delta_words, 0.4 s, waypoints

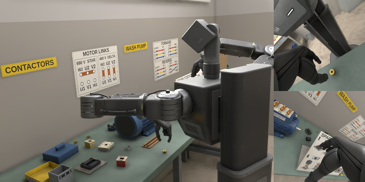R 327 297 1490, 0 100 0, -55 0 84, 81, tips 13 -10 103, 18 89 104, 3 90 105, -11 90 102, -24 88 86. L 94 531 1191, 0 100 0, -90 0 43, 19, tips 13 -17 104, 13 -61 105, 5 -37 62, -8 -34 56, -18 -33 50. Base. Camera 599, -2 23 97, 100 7 0

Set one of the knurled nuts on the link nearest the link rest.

R right 0 tipaway 0 L left 1 down 54 near 2 cw 1 open 1t500500500i499500500m500499500r500500500l500500499 B500500500
